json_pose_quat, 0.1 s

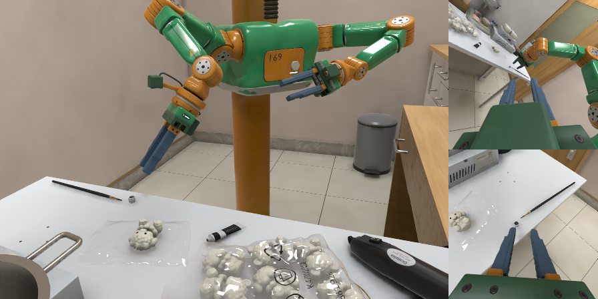R 344 -460 765, 4 -65 -76, -100 1 -6, 28. L 310 -101 872, 13 -99 -11, -58 -17 80, 28. Camera 986 -540 1039, -87 34 -37, 38 92 -5
{"right": {"position": [0.344, -0.460, 0.765], "rotation": [0.226, 0.651, -0.675, 0.263], "gripper": 0.028}, "left": {"position": [0.310, -0.101, 0.872], "rotation": [0.618, 0.722, -0.186, 0.248], "gripper": 0.028}}

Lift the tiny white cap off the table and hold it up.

{"right": {"position": [0.351, -0.471, 0.755], "rotation": [0.240, 0.687, -0.626, 0.279]}, "left": {"position": [0.309, -0.106, 0.863], "rotation": [0.658, 0.679, -0.197, 0.260]}}
